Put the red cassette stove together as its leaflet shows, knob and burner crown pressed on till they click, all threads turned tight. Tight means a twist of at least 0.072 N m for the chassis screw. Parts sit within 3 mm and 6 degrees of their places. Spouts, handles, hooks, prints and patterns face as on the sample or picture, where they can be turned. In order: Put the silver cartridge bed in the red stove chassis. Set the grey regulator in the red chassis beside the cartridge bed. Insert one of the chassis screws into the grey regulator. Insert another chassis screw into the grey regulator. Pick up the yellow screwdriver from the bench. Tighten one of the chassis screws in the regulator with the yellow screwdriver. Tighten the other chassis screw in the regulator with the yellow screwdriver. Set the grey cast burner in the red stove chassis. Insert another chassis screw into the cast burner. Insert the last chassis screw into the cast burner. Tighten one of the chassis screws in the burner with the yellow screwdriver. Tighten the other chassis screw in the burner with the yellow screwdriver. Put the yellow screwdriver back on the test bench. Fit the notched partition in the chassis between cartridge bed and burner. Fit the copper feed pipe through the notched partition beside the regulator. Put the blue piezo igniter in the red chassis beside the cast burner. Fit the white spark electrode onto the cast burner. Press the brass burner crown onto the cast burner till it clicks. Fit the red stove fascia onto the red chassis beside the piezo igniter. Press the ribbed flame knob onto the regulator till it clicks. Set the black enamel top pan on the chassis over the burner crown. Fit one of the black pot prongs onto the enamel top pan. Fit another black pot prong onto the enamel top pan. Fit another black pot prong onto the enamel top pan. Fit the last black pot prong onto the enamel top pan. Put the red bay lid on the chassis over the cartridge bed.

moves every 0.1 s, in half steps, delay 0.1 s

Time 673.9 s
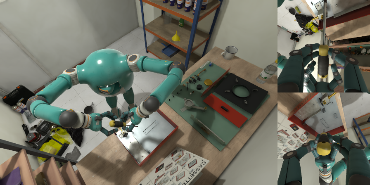C556 R444673317561578516479496598044t500469645i512530646m488531647e346649340 L455685321429570488520503402019t500518644i512482646m488482646e535661390

Rt500505500i500496500m500495500
Rt500505500i500496500m500495500
Rt500505500i500496500m500495500
Rt500505500i500496500m500495500
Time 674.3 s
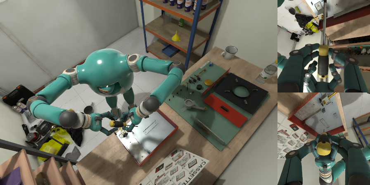C556 R444673318561578516479496598033t500475645i512525646m488525647e346649340 L455685321429570488520503402019t500518644i512482646m488482646e535661390

Rt500505500i500496500m500495500
Rt500499500i500496500m500495500
Rt500499500i500496501m500499500
Ri500496501
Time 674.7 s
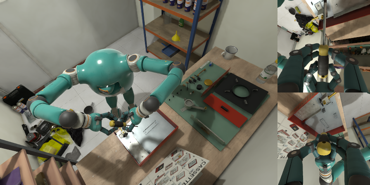C556 R444673318561578516479496598028t500475646i512521647m488522647e346649340 L455685321429570488520503402019t500518644i512482646m488482646e535661390

Ri500495500
Ri500494500
Rt500508498i500494498m500493498
Rt500522492i500484494m500483494
Rt500533483i500475488m500474489
